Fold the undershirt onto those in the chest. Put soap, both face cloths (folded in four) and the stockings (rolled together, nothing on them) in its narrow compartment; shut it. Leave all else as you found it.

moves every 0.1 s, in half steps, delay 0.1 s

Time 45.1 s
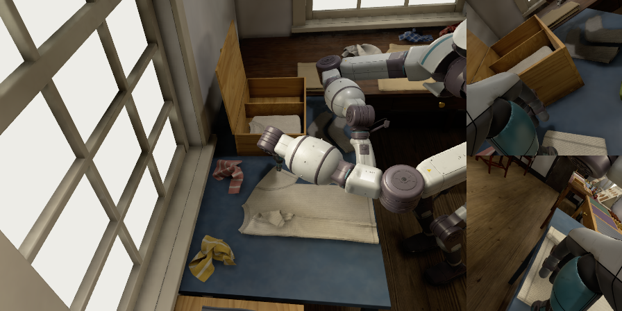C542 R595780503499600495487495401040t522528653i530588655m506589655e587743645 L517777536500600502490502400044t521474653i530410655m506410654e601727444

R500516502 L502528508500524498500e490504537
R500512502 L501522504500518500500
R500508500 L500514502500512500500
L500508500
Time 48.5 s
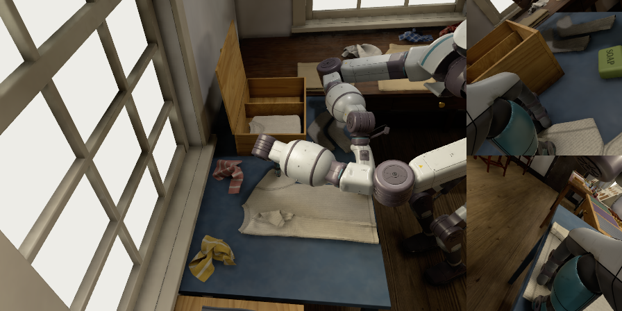C542 R595786502499600494487494401018t521535654i530573655m506573655e588746644 L518788536500600501470501405022t521465653i530423655m506422654e599732453

R498512490496500499500t500509499i500494500m500494500 L498508492t500497501i500506500m500505500
R498510492i500494500m500494500 Lt500496500i500506500m500505500
R499510494t501507499i500493499m500494499 L496510493t501496500i500506500m500505500
Rt501507499i500494499m500494499 L497510495t501496500i500506500m500505500
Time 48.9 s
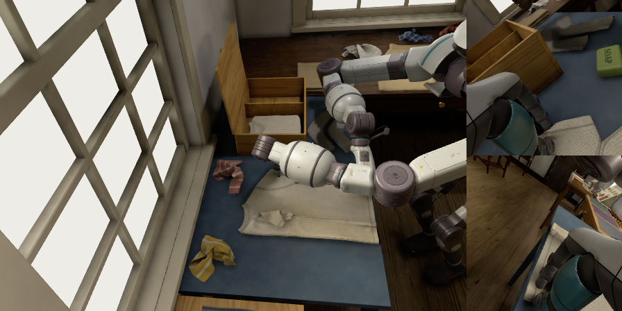C542 R595786501499600493487493401005t521540654i530566655m506566655e588747644 L517788535500600501470501405011t521460653i530430655m506428654e599732452

Rt501507499 L496510493i500506500m500505500
Rt500507500 Lt500497501i500507499m500505500
R498510498t500507499 Lt500497501m500505500
Rt500508499 Lt500497501m500505500
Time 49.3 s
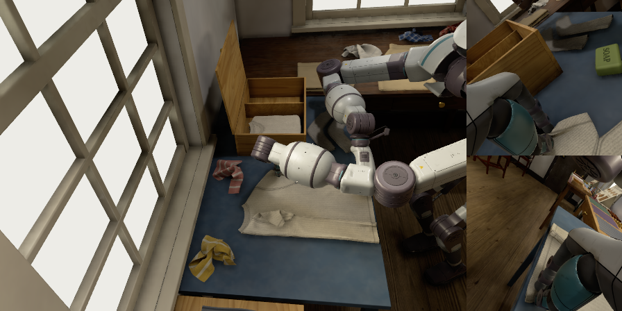C542 R595786500499600493487493401000t521543654i530562655m506562655e588747643 L517788534500600501470501405000t521455653i530435655m506434655e599732452

Rt500510499 Lt500499500i500504499m500502500
Rt501505499m500499500 Lt501489496i499510496m500504498
Rt502515495i500492497m501495498 Lt502479492i499516493m501507496
Rt503524491i499486494m501492496 Lt503471489i498520491m501509495
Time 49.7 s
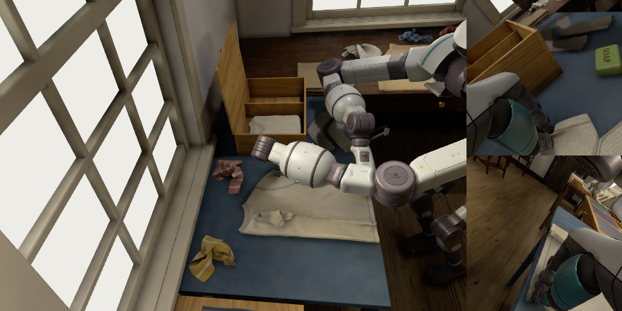C542 R595786500499600493487493401000t521546655i530561654m506562655e588747643 L517788534500600501470501405000t521455654i530437655m506437655e599732452

Rt503529488i499483492m501490495
hold
Li496515493
Lt504472489
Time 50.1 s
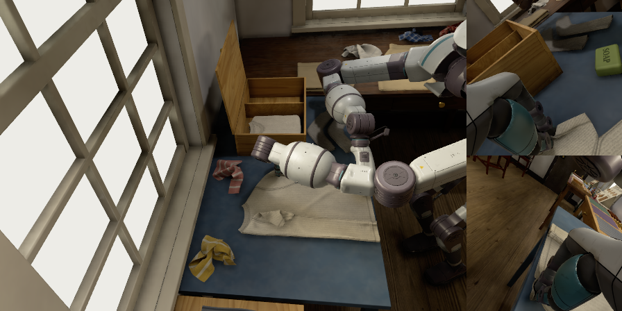C542 R595787500499600492487492401000t520549653i527561654m506560654e588747643 L517788534500600501470501405000t521455653i533441654m506439654e599732452

Li497516493
hold
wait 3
R498506498 L498504498502500498500
R498504498502500500500 L498494498503500497500
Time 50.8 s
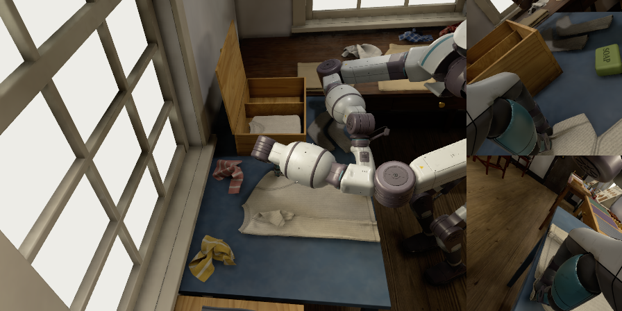C542 R595787500499600492487492401000t520549653i527561654m506560654e588747643 L517788534500600501470501405000t518455653i527440654m506438654e599732452

R498498498 L497482497
R500492498502498500500 L498468492504498499500e501484487
R499484496504498499500 L497456488506496499500e502480481
R499480494506500501500 L497450484508494498500e502480479
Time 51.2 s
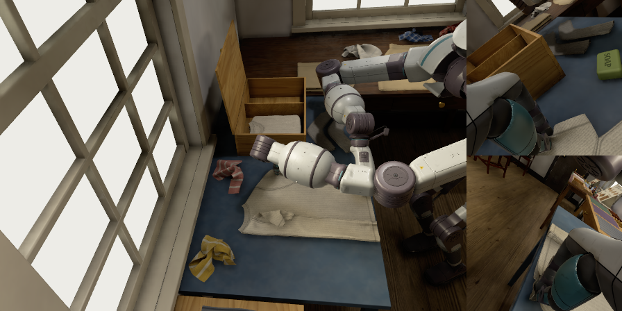C542 R594786500499600494487494401000t520549653i527561654m506560654e587746643 L517784533501600503471503404000t518455653i527440654m506438654e599731451

R498480492506500501500 L498450480508494498500
R498480492506500499500 L495450477508494498500
R498480490506500499500 L495454470510492498500
R499480488506500499500 L495456466510492498500
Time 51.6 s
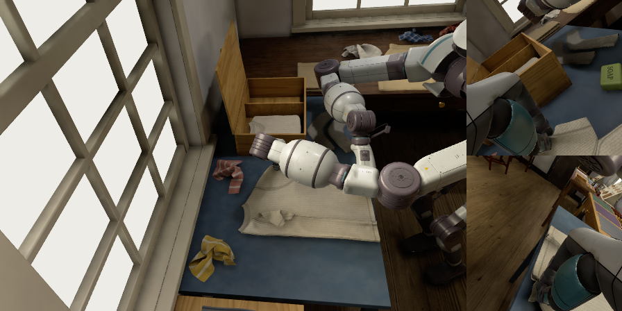C542 R594781499500600498487498401000t520549653i527561654m506560654e584744639 L516773529502600509475509404000t518455653i527440654m506438654e600727446

R498484484506500499500 L495462460508490498500
R498486482508500498500 L495464458508490498500
R498486482508500500500 L494468454510490498500e514492462
R498488480506500501500 L494470452510492498500
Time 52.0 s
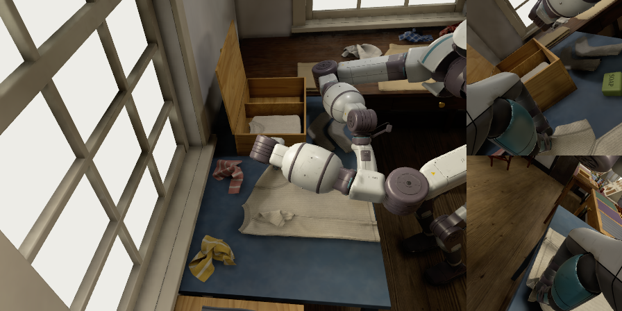C542 R594778496501600502487503401000t520549653i527561654m506560654e580742633 L515765522503599515482515403000t518455653i527440654m506438654e602726439

R496490480506500501500 L493474450510490498500
R498490480508500498500 L495478450510490498500
R498492480508500498500 L495482448510490498500
R497492478508500498500 L494482446508492500500
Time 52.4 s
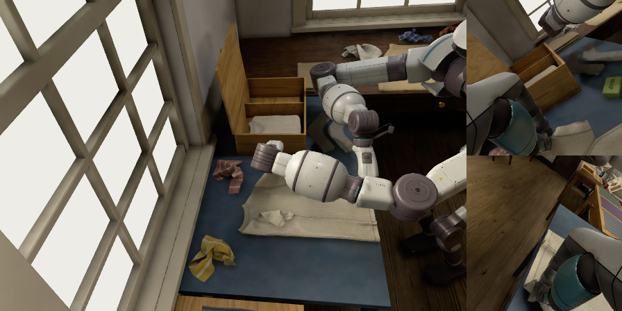C542 R593776492501600507487507401000t520549653i527561654m506560654e577740626 L514760512503598522489522403000t518455653i527440654m506438654e605726432

R497494478506500501500 L492484446508492500500e516500470
R499496478506500501500 L493486448508492500500e516498470
R498498482506500499500 L494494454508492498500
R499498486506500499500 L497498466
